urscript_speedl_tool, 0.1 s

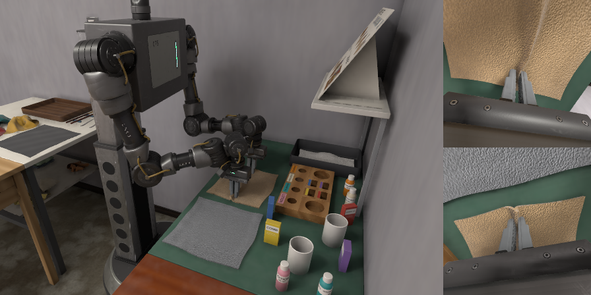R 56 652 897, 1 100 0, -91 1 42, 6. L 136 652 1069, 0 100 0, -90 0 43, 7. Base. Camera 668, 1 45 89, 100 -1 0

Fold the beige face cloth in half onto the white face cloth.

speedl(in_tool([0.000, 0.000, 0.000, 0.00, 0.00, 0.00]), a=5) # right
rq_move(239) # right
speedl(in_tool([-0.008, -0.004, -0.008, 0.00, 0.00, 0.00]), a=5) # left
rq_move(240) # left
set_base([0.000, 0.000, 0.00])
